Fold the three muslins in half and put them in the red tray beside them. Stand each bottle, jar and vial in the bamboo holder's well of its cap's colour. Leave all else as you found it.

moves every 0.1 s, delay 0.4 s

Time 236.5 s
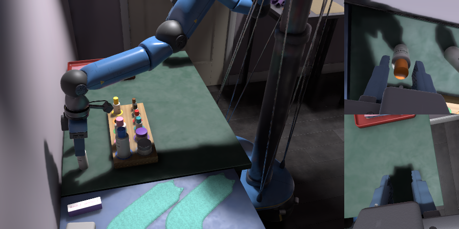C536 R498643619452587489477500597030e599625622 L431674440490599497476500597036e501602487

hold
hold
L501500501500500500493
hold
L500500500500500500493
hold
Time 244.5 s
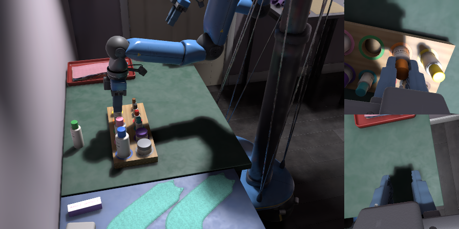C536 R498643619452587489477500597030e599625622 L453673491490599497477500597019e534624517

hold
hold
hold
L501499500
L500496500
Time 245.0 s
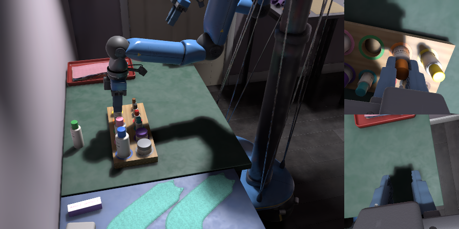C536 R498643619452587489477500597030e599625622 L453673491490599497477500597026e534624517

L500492500
L500487500
L499484499
L495482496
L489482491500500501506
L480488482
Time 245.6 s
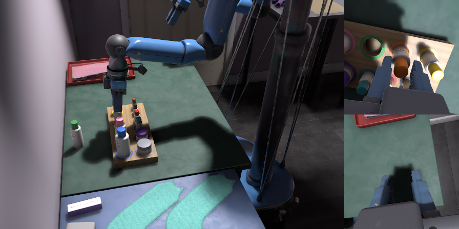C536 R498643619452587489477500597030e599625622 L453671491490599497477500597030e534624517

L471495475500500501500
L464498470
L462499468499500502500
L463499468
L466500470
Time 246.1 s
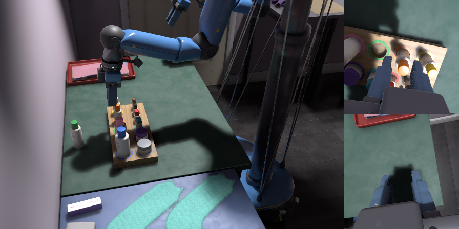C536 R498643619452587489477500597030e599625622 L448663487489599497477500597032e527622515

L470502474500500501500
L476505480
L487509489
L496512497499500501500
L500513500
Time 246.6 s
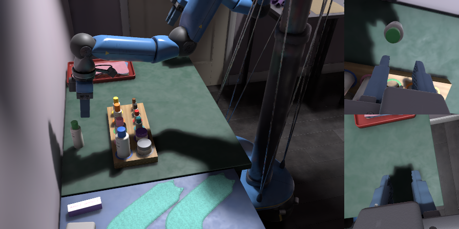C536 R498643619452587489477500597030e599625622 L428662470488599497477500597036e508613504

L501513501
L501510501
L500507500
hold
L500501500
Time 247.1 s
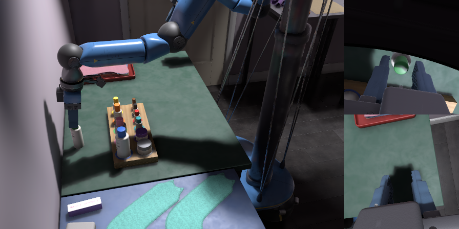C536 R498643619452587489477500597030e599625622 L421668465487599497477500597036e501608500

L500499500500500500493
hold
hold
hold
L500500500500500500493
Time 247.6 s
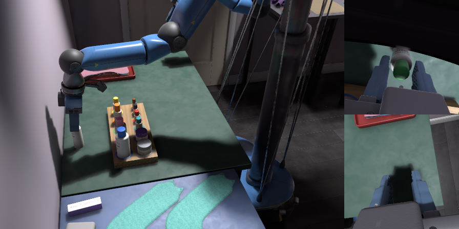C536 R498643619452587489477500597030e599625622 L421671465486599497477500597036e502608500

hold
L500500500500500500493
hold
L500500500500500500493
hold
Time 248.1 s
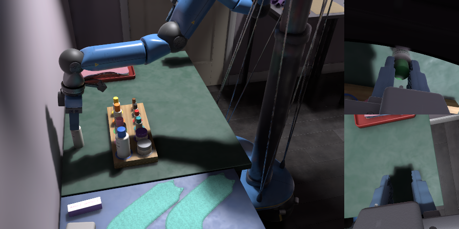C536 R498643619452587489477500597030e599625622 L421671465486599497477500597022e501608500

hold
L500498500
L500495500
L500490500
L501487501500500500504
L502485501
L504484501
L511484504
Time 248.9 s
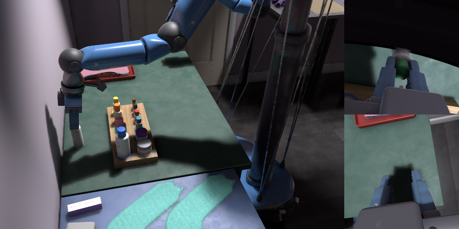C536 R498643619452587489477500597030e599625622 L421670465486599497477500597021e501608500

L519487507
L523493508
L525498509
L526500510
L527500510
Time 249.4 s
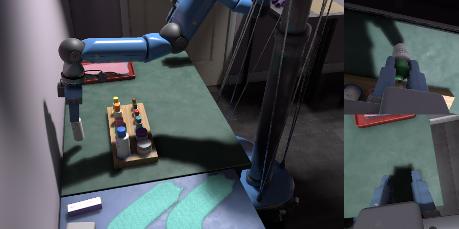C536 R498643619452587489477500597030e599625622 L423662466486599497477500597021e504610501

L527500510
L527500510
L526500509
L524500509
L520501508
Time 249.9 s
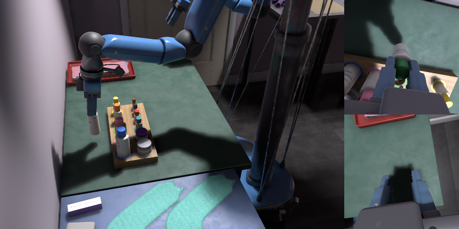C536 R498643619452587489477500597030e599625622 L437661471486599497477500597021e516617507

L517502506
L513504505
L510505504
L506503502
L504502501
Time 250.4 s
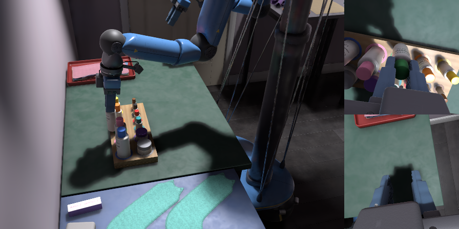C536 R498643619452587489477500597030e599625622 L450661476486599497477500597021e528622512

hold
hold
hold
L500500500
hold
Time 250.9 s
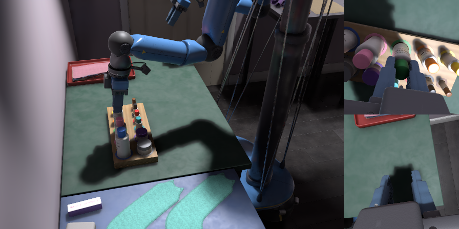C536 R498643619452587489477500597030e599625622 L455663477486599497477500597021e533624514

L500501501
L500502501
L500503500
L500504500
L500504500
L500504500
L500505500
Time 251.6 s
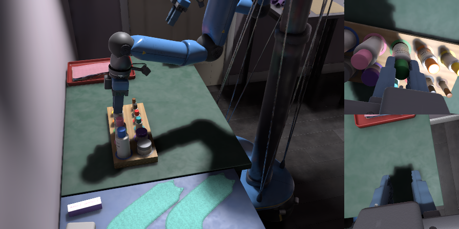C536 R498643619452587489477500597030e599625622 L455664478486599497477500597021e533624514

L500505500
L501505500
L501505500
L500505500
L500505500
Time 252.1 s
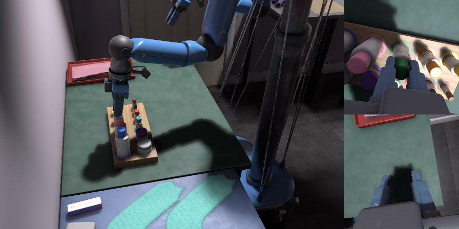C536 R498643619452587489477500597030e599625622 L455667478486599497477500597021e533624514

L500504500
L500499500
hold
L500500500
hold
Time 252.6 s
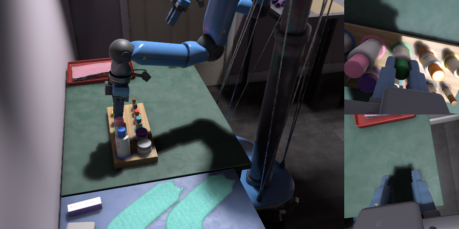C536 R498643619452587489477500597030e599625622 L455669477486599497477500597021e534624515

hold
hold
L500500500500500500511
L500500500
hold
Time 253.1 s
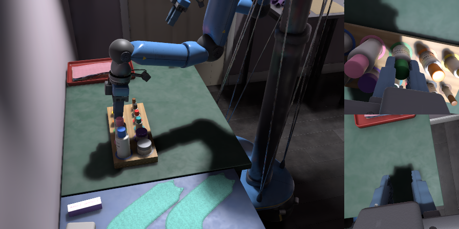C536 R498643619452587489477500597030e599625622 L455669477486599497477500597021e534624515

hold
L500499500
L500496500
L500493500
L500488500
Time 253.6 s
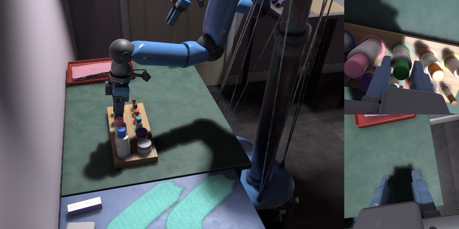C536 R498643619452587489477500597030e599625622 L455669478486599497477500597032e534624515

L501483500
L503480501500500501500
L507478502500500502500
L517480505500500503500
L527484508499501505540
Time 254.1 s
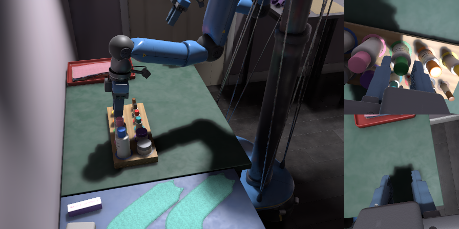C536 R498643619452587489477500597030e599625622 L455665478486599497477500597032e533624514

L532488510498500506540
L533492510499500505540
L534495511499500504540
L535497511499500504540
L525499507499500503535
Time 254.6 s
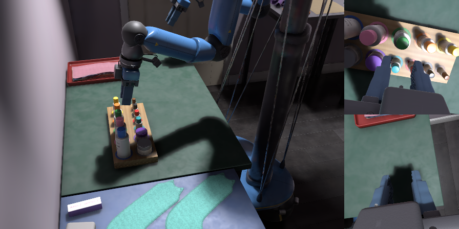C536 R498643619452587489477500597030e599625622 L464655480480598496477500597032e540625517

L511500503
hold
hold
hold
hold
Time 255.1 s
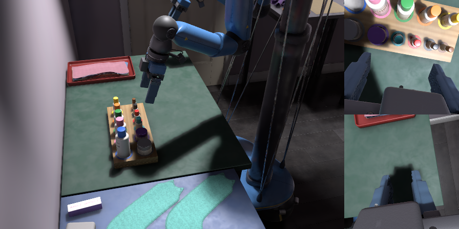C536 R499643619452587489477500597030e599625622 L480653485473596494477500597094e559625528

L500499500
R501495500e500495500 L500494500e500495500
R500487500e500487500 L500487500e500487500
R500479500e499481500 L500480500e500481500
R500475500e498480500 L500475500e499480499
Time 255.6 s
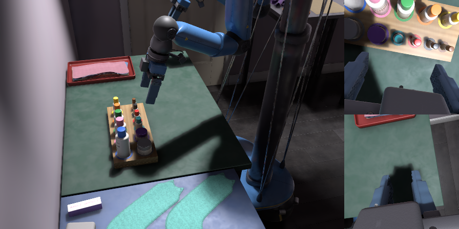C536 R498643619452587489477500597030e599625622 L480653485473596494477500597094e559625529

R500475500e498480500 L500475500e499480499
R500478500e499480500 L500478500e500480500
R500480500e500480500 L500480500e500480500
R500484500e502480500 L500484500e502480501
R500492500e503485500 L500492500e503485502
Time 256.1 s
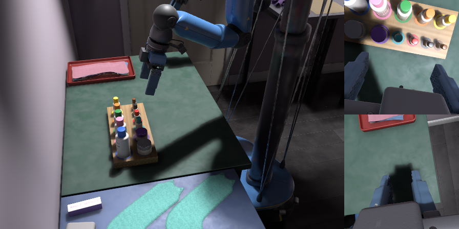C536 R498634619452587489477500597030e599618622 L480643485473596494477500597094e559618528

hold
hold
hold
L500499500
R500499500500500500540
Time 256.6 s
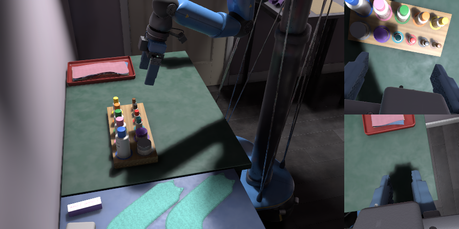C536 R498626619452587489477500597030e599608622 L480635485473596494477500597094e559607528

R500499500500500500540
R500500500500500500540
R500500500500500500540
R500500500500500500540
R500499500500500500540
R500499500500500500537
hold
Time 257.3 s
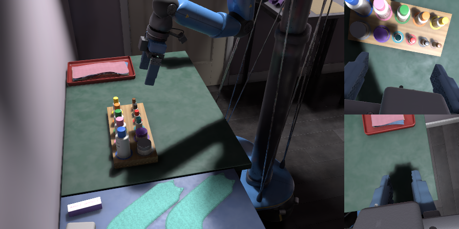C536 R498626619452587489477500597036e599608622 L480635485473596494477500597094e559607529

hold
hold
hold
hold
hold
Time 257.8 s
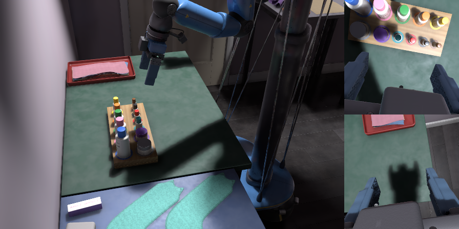C536 R498626619452587489477500597074e599608622 L480635485473596494477500597094e559607529

hold
hold
hold
hold
hold
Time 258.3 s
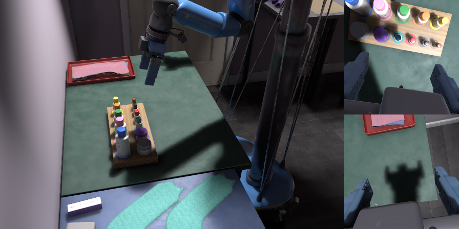C536 R498626619452587489477500597094e599608622 L480635485473596494477500597094e559607529

hold
hold
hold
hold
hold
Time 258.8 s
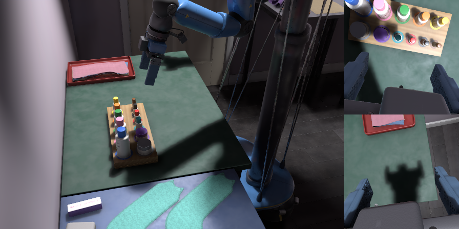C536 R498626619452587489477500597094e599608622 L480635485473596494477500597094e559607529

done
